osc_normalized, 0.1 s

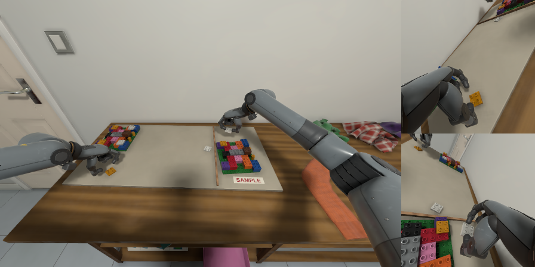R 709 -107 91, 2 5 -100, 52 85 5, 14, tips 17 25 108, 26 66 110, 6 44 65, -13 41 58. L 493 408 42, 0 0 -100, -92 40 0, 21, tips 17 -20 107, 26 -73 109, 6 -44 75, -13 -40 67. Base. Head 3 38. Camera 137 5 506, 79 4 -61, 5 -100 0

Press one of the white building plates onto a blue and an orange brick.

[-0.028, -0.060, 0.000, -0.006, 0.003, 0.117, 1.00, 0.000, 0.000, 0.000, 0.000, 0.000, 0.000, 0.000, 0.000, 0.000, 0.000, 0.000, 0.000, 0.000, 0.000, 0.000, 0.000, 0.000, 0.000, 0.55, 0.000, 0.000, 0.000, 0.000, 0.000, 0.000, 0.000, 0.000, 0.000, 0.000, 0.000, 0.000, 0.000, 0.000, 0.000, 0.000, 0.000]
